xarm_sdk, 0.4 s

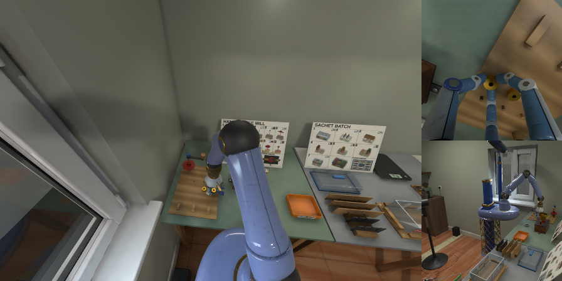R 446 135 26, -1 -1 -100, 11 99 -1, 20, tips 0 -20 146, 15 8 146, -15 8 145. Base. Head 0 42. Camera 24 151 783, 74 0 -67, 0 -100 0
arm.set_servo_cartesian([446.4, 135.3, 26.2, -179.6, -0.4, 174.0])
arm.set_gripper_position(119)
arm.move_thumb(0.0, -19.5, 145.9)
arm.move_index(15.3, 8.3, 145.9)
arm.move_middle(-15.0, 7.9, 145.3)
base.move(0.0, 0.0, 0.0)
head.move(0.0, 41.9)

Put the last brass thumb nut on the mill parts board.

arm.set_servo_cartesian([446.5, 135.4, 22.0, -179.8, -0.2, 174.0])
arm.set_gripper_position(31)
arm.move_thumb(0.0, -7.5, 140.9)
arm.move_index(3.4, -1.8, 138.9)
arm.move_middle(-4.1, 0.6, 140.3)
base.move(-0.1, 0.0, 0.0)
head.move(-0.1, 41.8)
